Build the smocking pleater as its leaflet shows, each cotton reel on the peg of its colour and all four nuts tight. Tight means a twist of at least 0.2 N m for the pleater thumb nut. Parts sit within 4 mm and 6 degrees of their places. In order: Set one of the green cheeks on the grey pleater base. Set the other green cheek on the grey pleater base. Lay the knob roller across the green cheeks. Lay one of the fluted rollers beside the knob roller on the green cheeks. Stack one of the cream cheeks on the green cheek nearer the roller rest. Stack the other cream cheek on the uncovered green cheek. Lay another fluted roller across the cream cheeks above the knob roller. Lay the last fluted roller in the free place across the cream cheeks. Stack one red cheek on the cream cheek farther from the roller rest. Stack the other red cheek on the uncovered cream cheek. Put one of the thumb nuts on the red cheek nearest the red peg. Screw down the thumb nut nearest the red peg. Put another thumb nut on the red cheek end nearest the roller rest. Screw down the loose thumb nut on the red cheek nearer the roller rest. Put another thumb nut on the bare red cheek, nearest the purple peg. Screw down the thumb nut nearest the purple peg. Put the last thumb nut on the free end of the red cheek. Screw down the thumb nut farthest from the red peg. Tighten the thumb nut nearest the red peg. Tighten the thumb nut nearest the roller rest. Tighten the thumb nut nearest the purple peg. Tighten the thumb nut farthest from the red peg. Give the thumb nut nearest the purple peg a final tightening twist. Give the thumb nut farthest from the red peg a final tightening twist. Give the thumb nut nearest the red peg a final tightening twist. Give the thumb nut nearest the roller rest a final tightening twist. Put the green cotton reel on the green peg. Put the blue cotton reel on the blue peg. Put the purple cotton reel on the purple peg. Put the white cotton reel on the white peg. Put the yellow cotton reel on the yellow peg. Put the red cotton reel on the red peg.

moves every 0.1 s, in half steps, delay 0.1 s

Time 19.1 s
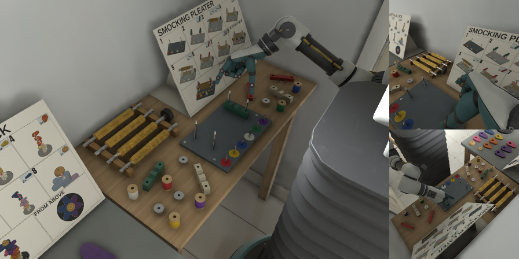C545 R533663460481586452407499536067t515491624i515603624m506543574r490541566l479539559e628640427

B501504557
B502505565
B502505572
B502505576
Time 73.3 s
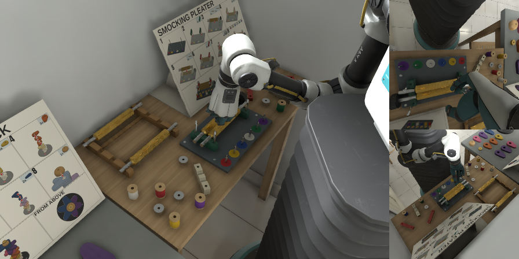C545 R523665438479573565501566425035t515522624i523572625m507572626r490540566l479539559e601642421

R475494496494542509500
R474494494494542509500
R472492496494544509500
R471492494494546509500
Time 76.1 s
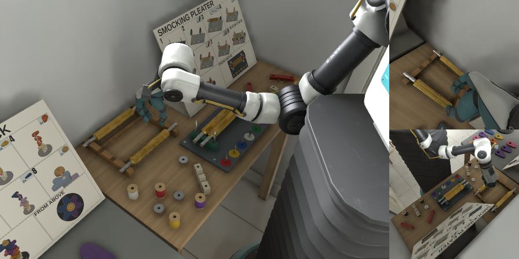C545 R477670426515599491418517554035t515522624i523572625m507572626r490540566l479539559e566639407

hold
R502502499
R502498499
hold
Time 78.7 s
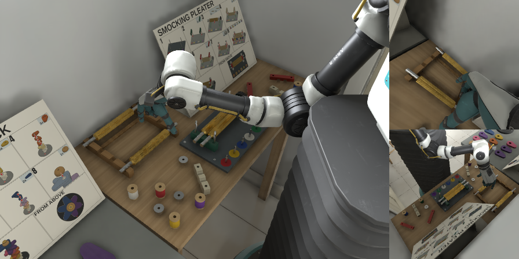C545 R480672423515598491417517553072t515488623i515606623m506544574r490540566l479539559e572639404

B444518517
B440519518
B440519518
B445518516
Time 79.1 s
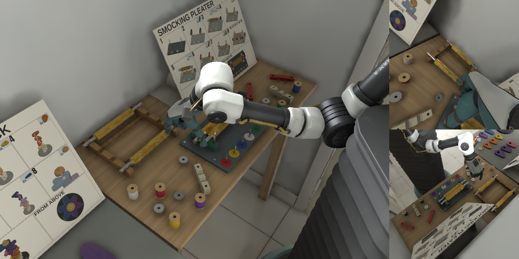C545 R502671410515599492415517549072t515488623i515606623m506544574r490540566l479539559e593639397

B450516515
B459513512
B471509509
B484505505
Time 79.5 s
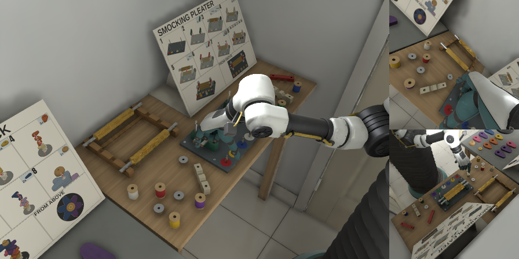C545 R522671400515599493412516545072t515488623i515606623m506544574r490540566l479539559e613639391

hold
hold
hold
hold
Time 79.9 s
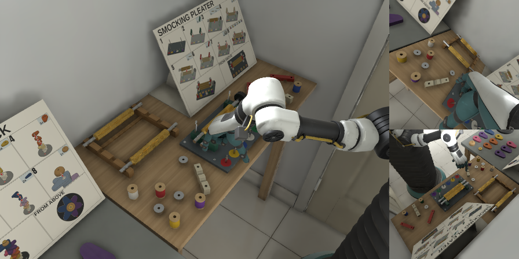C545 R525672399515599493412517545072t515488623i515606623m506544574r490540566l479539559e617639390

hold
hold
hold
hold
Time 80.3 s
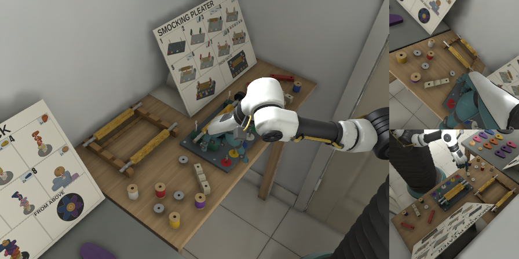C545 R525671399515599493412517545072t515488623i515606623m506544574r490540566l479539559e617639389

hold
hold
R498490497501508502500
R494484494502516503500
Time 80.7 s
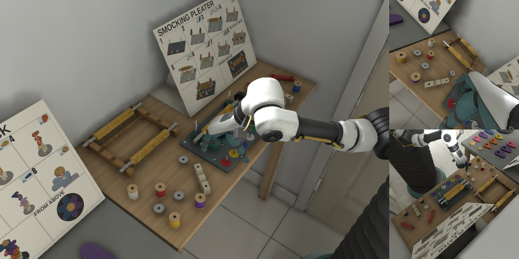C545 R525671399515599493412517545072t515488623i515606623m506544574r490540566l479539559e617639389

R485486490503528505500
R480496488506538506500
R474508487507544508500
R474514487508546509500
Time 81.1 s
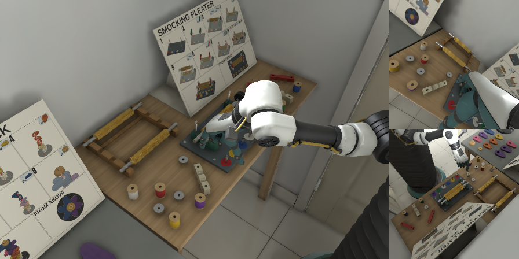C545 R522670397511599492421513559072t515488623i515606623m506544574r490540566l479539559e614638385

R474516487509548508500
R473516485508548507500
R474518487507546505500
R477520488507542505500
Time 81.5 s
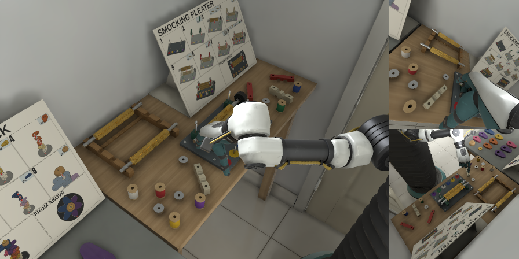C545 R516674395504600495444506582072t515488623i515606623m506544574r490540566l479539559e608634377

R483518491507534505500
R489516493506524503500
R495514496503514501500
R498510497
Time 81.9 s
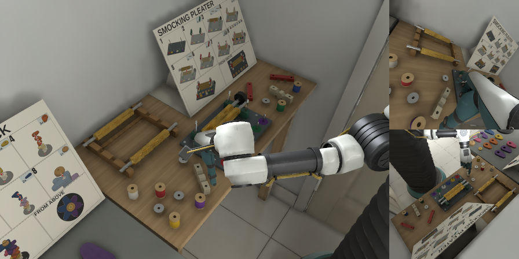C545 R512678394500600500465501594072t515488623i515606623m506544574r490540566l479539559e602630374

R499506498500502500500
hold
R502496499
hold
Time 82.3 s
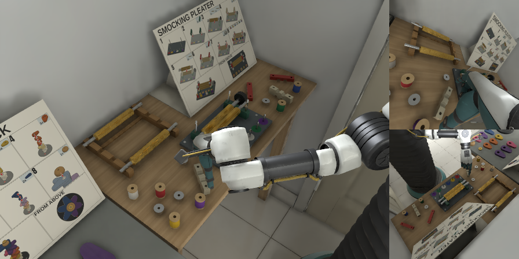C545 R511680393500600500467500595072t515488623i515606623m506544574r490540566l479539559e600629374

hold
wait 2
R502508499
R500522500
R500536500
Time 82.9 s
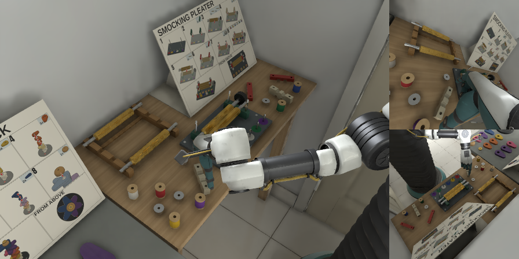C545 R511681393501600500467500595072t515488623i515606623m506544574r490540566l479539559e600629374

R499540498
R501534497
R502522499
hold
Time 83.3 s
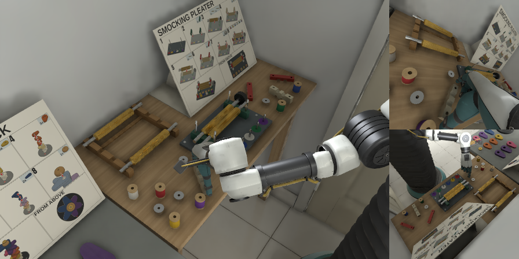C545 R511689393501600500467500595072t515488623i515606623m506544574r490540566l479539559e599628374

hold
hold
Rt500511501i499488502
hold
Rt500507501
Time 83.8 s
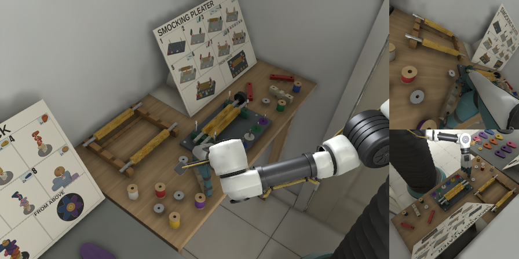C545 R511690394500600500467500595068t515490624i515603624m506544574r490540566l479539559e599628374

Rt500504501i500494501
Rt500513502i501487502m500500497r500500498l500500498
Rt501522503i502479502r500500497
Rt500523503i501478502m500500497r500500497l501500497
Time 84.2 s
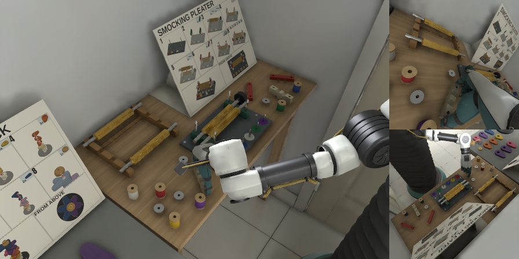C545 R511690394500600500467500595059t515496624i515596625m506544573r490540565l479539558e599628374

Rt501523501i501477501m500500497r500500497
Rm500500497r500500497l501501498
Rm500500497r500500497l500500498
Rm500500497r500500497l500500498
R502496499
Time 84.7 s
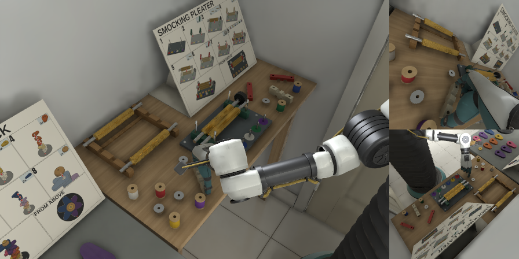C545 R511690394500600500467500595058t515496624i515596625m506544568r490540561l479540555e599628374

R503484505501496502500m500500497r500501497l500501498
R503470514501492502500
R505450541500478500500m500500497l500501498
R506436563500466500500
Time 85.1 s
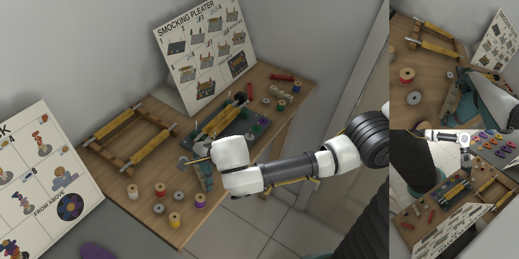C545 R511687395500600500464500593058t515496624i515595625m506544565r491540558l479541553e600629375

R509428585500456500500m500501498r499501499l500501499
R508424592500452500500
R507426590500450500500
R506434584500452500500r500502499
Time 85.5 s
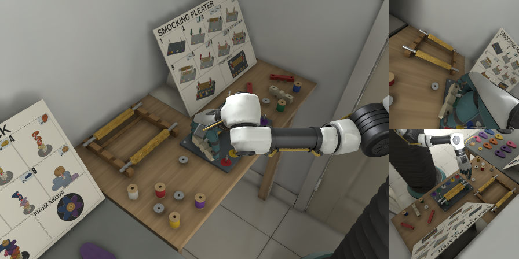C545 R512673412500600500438500578059t515496624i515595625m506545563r490541557l478542551e607635388

R506452568500462500500
R505468550500472500500
R504486528500482500500
R502500512
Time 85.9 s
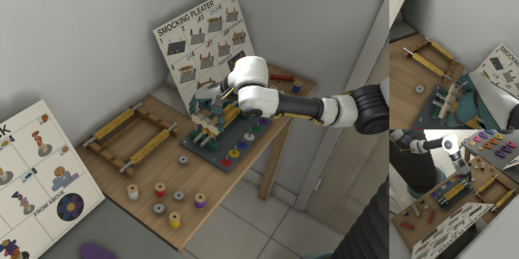C545 R513665425500600500420500561059t515496624i515596625m506545563r490543556l478542551e611635405

R502504503
hold
hold
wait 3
R502498499503500501500
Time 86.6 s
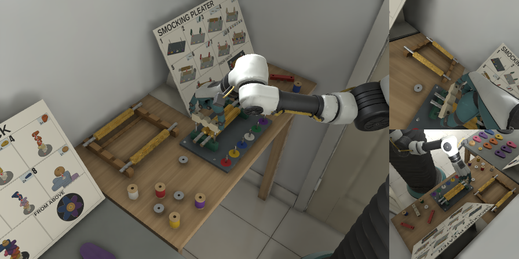C545 R513666426500600500419500559059t515496624i515595625m506545563r490543556l478542551e612635407

R501500497504500500500
R501502497
R501504497502500499500
R502508499
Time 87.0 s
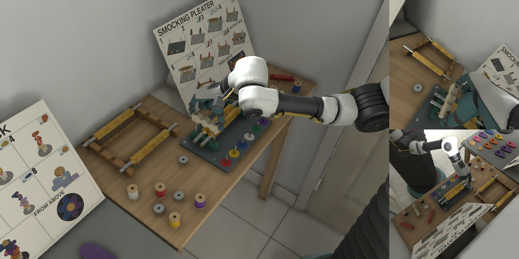C545 R513667426501600501419500559059t515496624i515595625m506545563r490543556l478542551e612635406

R502508499
R502508499
R502508499
R502508499
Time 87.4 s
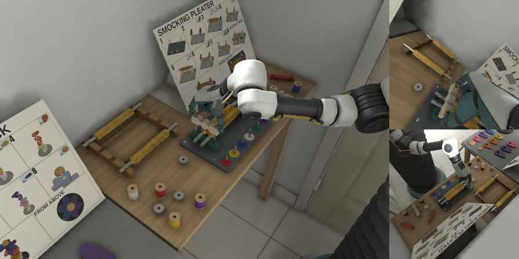C545 R513669426501600502419500559059t515496624i515596625m506545563r490543556l478542551e612635406

R502506499
R502506499
R502508499
R503508498
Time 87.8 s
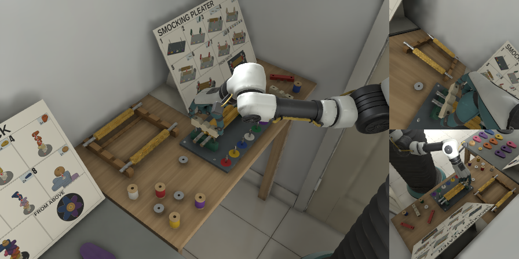C545 R513672426501600502419500559059t515496624i515596625m506545563r490543556l478542551e612635406

R503508498
R502508499
R502508499
R501508497
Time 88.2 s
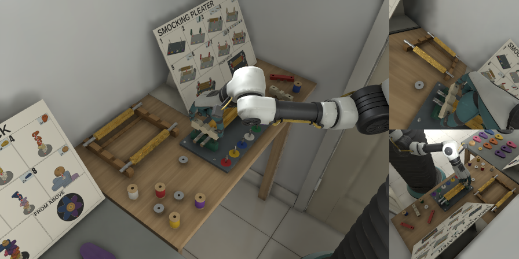C545 R513674426501600502419500559059t515496624i515595625m506545563r490543556l478542551e613635405

R501508497t502523502i500478501
R501508497
R502506499
R503506498
